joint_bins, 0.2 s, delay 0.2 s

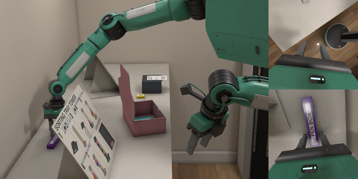R joints 60 61 -105 52 120 -43 -63, 558 -644 16, 15 14 -98, 65 -76 -1, 47. L joints 53 41 -54 97 81 -87 -44, 600 181 271, -2 -38 -93, -100 0 2, 50. Torso joints 812. Base. Camera 1412 837 812, -63 -70 -34, -74 67 -3

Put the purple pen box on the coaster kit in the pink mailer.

128 128 128 128 128 128 128 95 128 128 128 128 128 128 128 116 128 128 128 128
